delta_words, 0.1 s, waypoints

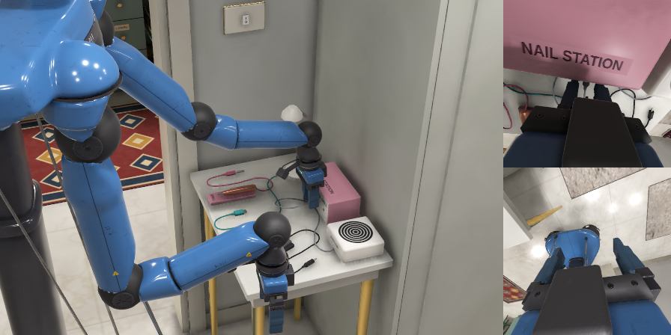R 39 1162 1148, 0 100 0, 18 0 -98, 94. L 166 1271 1690, 8 100 3, 32 0 -95, 31. Base. Camera 2037, 0 57 82, 100 0 0

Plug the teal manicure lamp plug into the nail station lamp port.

R right 0 L left 7 up 19 near 1 tipaway 0 B500500500
